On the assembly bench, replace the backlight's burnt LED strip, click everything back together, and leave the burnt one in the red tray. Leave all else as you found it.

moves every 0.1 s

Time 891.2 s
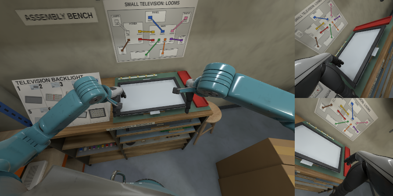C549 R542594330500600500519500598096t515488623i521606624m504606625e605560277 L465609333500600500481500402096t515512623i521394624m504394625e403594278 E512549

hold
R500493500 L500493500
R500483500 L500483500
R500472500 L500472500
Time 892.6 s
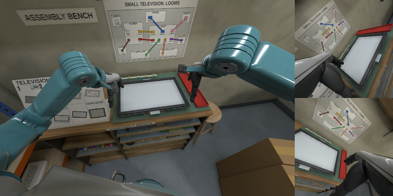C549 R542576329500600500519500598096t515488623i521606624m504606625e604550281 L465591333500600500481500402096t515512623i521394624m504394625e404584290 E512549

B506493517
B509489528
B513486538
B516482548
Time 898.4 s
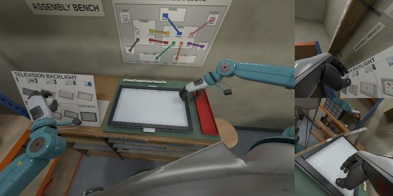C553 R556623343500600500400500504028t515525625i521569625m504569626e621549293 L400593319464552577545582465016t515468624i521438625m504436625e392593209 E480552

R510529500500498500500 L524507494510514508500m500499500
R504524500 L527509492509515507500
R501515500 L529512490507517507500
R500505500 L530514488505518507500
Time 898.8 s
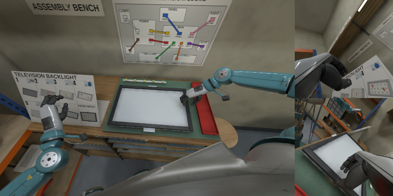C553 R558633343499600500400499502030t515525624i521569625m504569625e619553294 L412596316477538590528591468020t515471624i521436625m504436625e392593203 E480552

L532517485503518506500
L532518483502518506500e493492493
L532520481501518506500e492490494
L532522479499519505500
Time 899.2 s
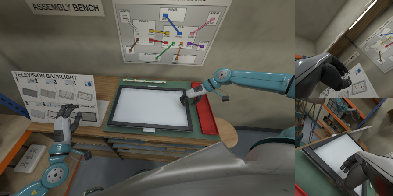C553 R558633343500600500400500502030t515524624i521569625m504569625e619553294 L427604310498534594511593466020t515471624i521436625m504436625e390590200 E480552

L532524476498519505500
L531525473497519505500
L530526471496518504500e491490500
L528527469495518504500e492490500
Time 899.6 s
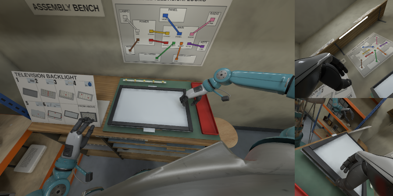C553 R558633343500600500400500502030t515524624i521569625m504569625e619553294 L441615299521539590495592461020t515471624i521436625m504436625e387586198 E480552

L527527468494518505500
L526527468493517505500
L521522473494514504500
L515516481496510502500
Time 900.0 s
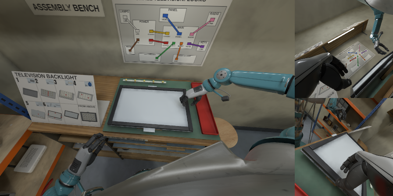C553 R558633343500600500400500502030t515524624i521569625m504569625e619553294 L452626285538548579479588456020t515471624i521436625m504436625e385584198 E480552

L508508490498506501500
hold
hold
L500500500
hold
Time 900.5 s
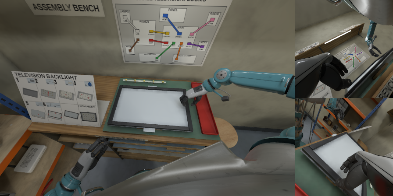C553 R558633343500600500400500502030t515524624i521569625m504569625e619553294 L455628283541550576476587456020t515471624i521436625m504436625e385584198 E480552

R500505500
R501515500500501499500
R502520500
R501516500
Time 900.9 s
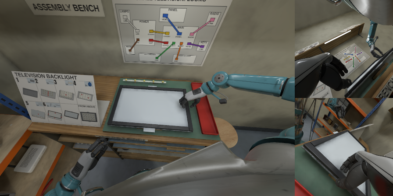C553 R559639343501600500400501503030t515524624i521569625m504569625e618555295 L455628283541550576476587456020t515471624i521436625m504436625e385584198 E480552

R500509500
R500504500
hold
hold
R501501500t500503500i500499500m500498500
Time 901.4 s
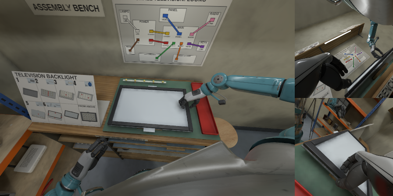C553 R559640343500600500400500503029t515524624i521568625m504568625e617556295 L455628283541550576476587456020t515471624i521436625m504436625e385584198 E480552

R501500500t500505500i500496500m500496500
Rt500505500m500495500
Rt500505500i500496500m500495500
Rt500504500i500496500m500495500
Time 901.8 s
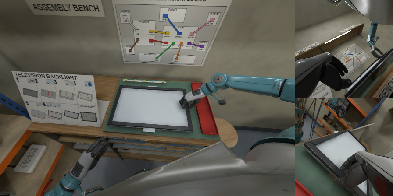C553 R559640343500600500400500503020t515529624i521565625m504564625e618556295 L455628283541550576476587456020t515471624i521436625m504436625e385584198 E480552

Rt500499500i500496500m500495500
Ri500495500m500499500
R500500500i500495500m500501500
R501499500t501511497i500495498m500497498
R501497500t502521494i499490496m500493497
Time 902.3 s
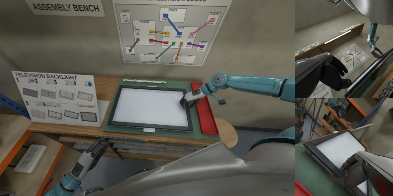C553 R559639343500600500400500503017t515529624i521561626m504562625e618556295 L455628283541550576476587456020t515471624i521436625m504436625e385584198 E480552

R501496500t503528490i499485493m500490496
R500495501t503525491i499483493
hold
R499499500i499484494
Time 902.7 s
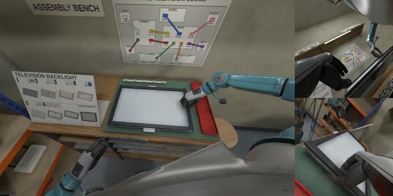C553 R559638343501600500400501503014t515532624i521561625m504561625e618555295 L455628283541550576476587456020t515471624i521436625m504436625e385584198 E480552

hold
hold
R502488503
R504478507500501500500
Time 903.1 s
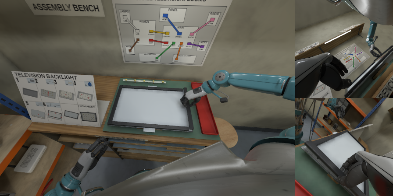C553 R559635344501600500400501504014t515532624i521561625m504561625e618554294 L455628283541550576476587456020t515471624i521436625m504436625e385584198 E480552

R506482511500507500500
R508493515500514500500
R511499520500518500500
R513500522500519500500
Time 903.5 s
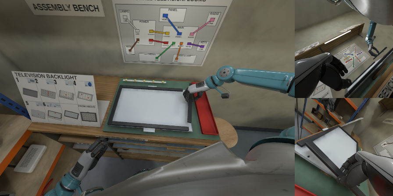C553 R563632351501600500403501523014t515532624i521561625m504561625e619552294 L455628283541550576476587456020t515471624i521436625m504436625e385584198 E480552

R513500523500519500500
R513500524501519500500
R513499525501519500500
R513500524501519500500t502525490
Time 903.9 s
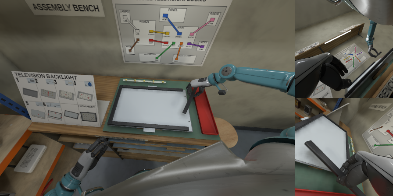C553 R568632361500600500413500549014t515532624i521561625m504561625e619552294 L455628283541550576476587456020t515471624i521436625m504436625e385584198 E480552

R513500524500519500500e497498505
R513500524500518500500
R514499525501518500500
R514500524501519500500
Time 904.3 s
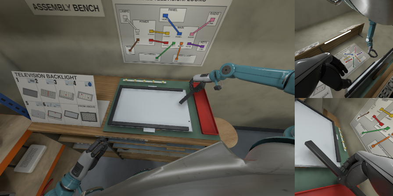C553 R574632372500600500429500571014t515532624i521561625m504561625e617553296 L455628283541550576476587456020t515471624i521436625m504436625e385584198 E480552

R514499524500519500500
R513500524500519500500
R513500524501519499500t501524491
R513500524501518499500
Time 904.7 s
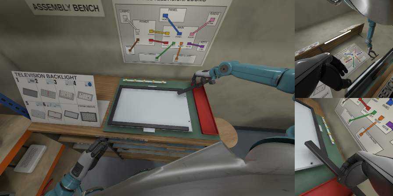C553 R579632382500600500452500587014t515532624i521561625m504561625e615554299 L455628283541550576476587456020t515471624i521436625m504436625e385584198 E480552

R513499524500518500500
R513500524500519500500
R514500524500519500500
R514501523501519499500
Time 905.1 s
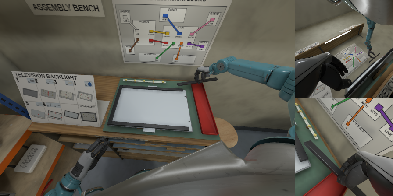C553 R585632392500600500477500597014t514532624i521561625m504561625e610556304 L455628283541550576476587456020t515471624i521436625m504436625e385584198 E480552

R512504521501516499500
R509509517500513500500
R505516510500508500500
R502520504
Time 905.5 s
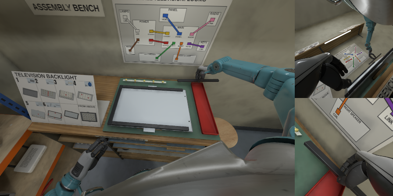C553 R588637398500600500493500600014t514532624i521561625m504561625e604560308 L455628283541550576476587456020t515471624i521436625m504436625e385584198 E480552

R500514500
R500505500
R500501500
hold
hold
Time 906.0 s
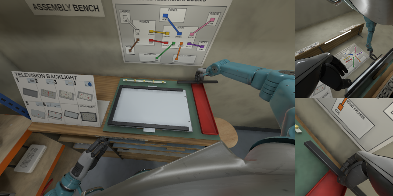C553 R588639398500600500493500600014t514532624i521561625m504561625e602562309 L455628283541550576476587456020t515471624i521436625m504436625e385584198 E480552

R500504500500500499500
R500507500
R500509500500500499500
R500508500
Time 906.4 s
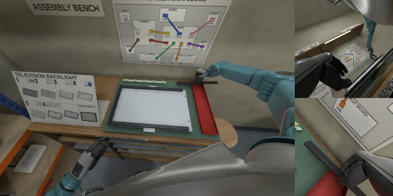C553 R588642398501600500493500600014t514532624i521561625m504561625e601563309 L455628283541550576476587456020t515471624i521436625m504436625e385584198 E480552

R500505500500500499500
hold
hold
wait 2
Rt501512496i500492497m501495498
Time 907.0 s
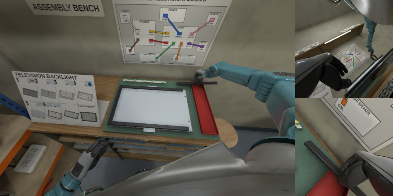C553 R588643398502600500493500600014t514532624i521561625m504561625e600564310 L455628283541550576476587456020t515471624i521436625m504436625e385584198 E480552

Rt500499500i500499500m500499500
Ri500501500m500501500
Rt500499500i500502500m500502500
Rt500499500i500503500m500503500
Rt500498500i500503500m500503500
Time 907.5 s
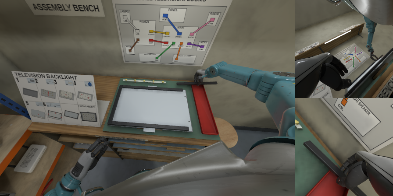C553 R588643398502600500493500600018t514529624i521563625m504563625e601564310 L455628283541550576476587456020t515471624i521436625m504436625e385584198 E480552

Rt500494500i500507500m500506500
Rt501495500i500509500
Rt501497500i500509500
Ri500502500
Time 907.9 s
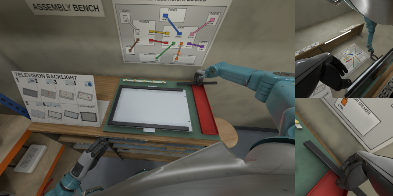C553 R588643398502600500493500600031t515524624i521571625m504569625e600564310 L455628283541550576476587456020t515471624i521436625m504436625e385584198 E480552

R499493500i500498500
R499480499
R493472498500499500500e513482497
R483474494500496500500
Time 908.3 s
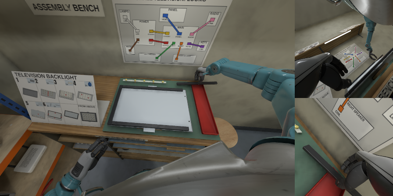C553 R587636398502600500492500600030t515524624i521570625m504569625e604560309 L455628283541550576476587456020t515471624i521436625m504436625e385584198 E480552

R470482490500491500500
R459491487500487501500
R452498484499485501500
R449501483499484500500
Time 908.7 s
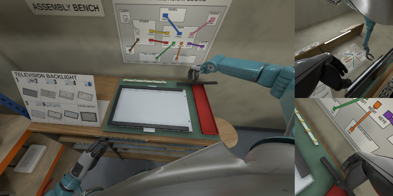C553 R571631392502600500476500597030t515524624i521570625m504569625e606557307 L455628283541550576476587456020t515471624i521436625m504436625e385584198 E480552

R448500483500484500500
R448500483500484501500
R449500483499484501500e490502508
R449501483499484500500e487502510
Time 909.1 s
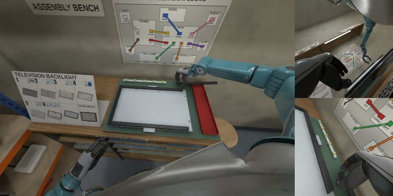C553 R550631384502600501454500589030t515524624i521570625m504569625e603558310 L455628283541550576476587456020t515471624i521436625m504436625e385584198 E480552

R448500483500484500500e485503511
R448500483500484501500
R449500483499485501500
R449500483499485500500
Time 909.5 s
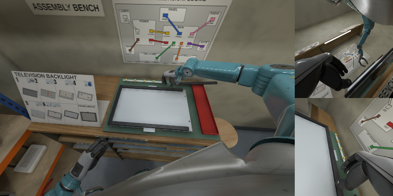C553 R528631377501600500435500576030t515524624i521570625m504569625e596560314 L455628283541550576476587456020t515471624i521436625m504436625e385584198 E480552

R448500483500484500500
R448500483500484500500
R449500483500484501500
R449500483500484501500e469503512
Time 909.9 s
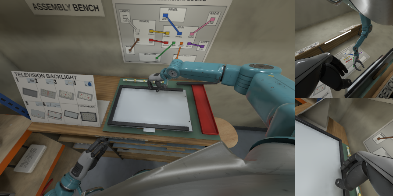C553 R506631369501600501419500559030t515524624i521570625m504569625e585563319 L455628283541550576476587456020t515471624i521436625m504436625e385584198 E480552

R449500483500485500500e466502512
R448500484500485500500e463503510
R448500484499484500500
R449500483499484501500
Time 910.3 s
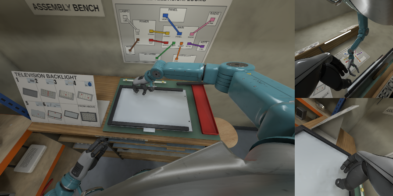C553 R485631362501600500408501539030t515524624i521570625m504569625e569565323 L455628283541550576476587456020t515471624i521436625m504436625e385584198 E480552

R449500482500484501500
R449500483500485500500
R448500484500485500500
R449500483500484501500
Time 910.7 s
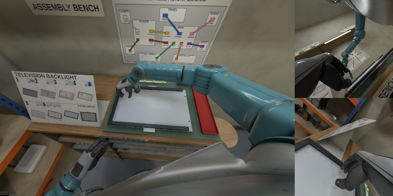C553 R463631354501600500401501517030t515524624i521570625m504569625e550567323 L455628283541550576476587456020t515471624i521436625m504436625e385584198 E480552

R458502485500487501500
R472506491500492500500
R486507496501496500500
hold
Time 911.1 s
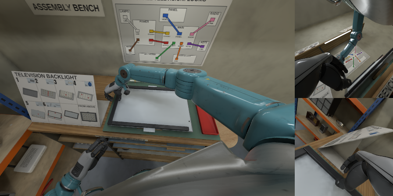C553 R450633350500600500400500503030t515524624i521570625m504569625e536569319 L455628283541550576476587456020t515471624i521436625m504436625e385584198 E480552

hold
R500500500500500500500
hold
hold
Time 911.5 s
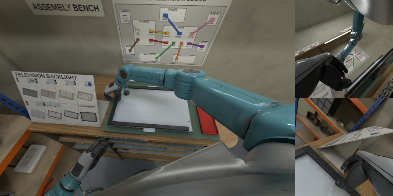C553 R450634350500600500400500503030t515524624i521570625m504569625e535569319 L455628283541550576476587456020t515471624i521436625m504436625e385584198 E480552

R500506500
R500512501
R500515501
R500513500
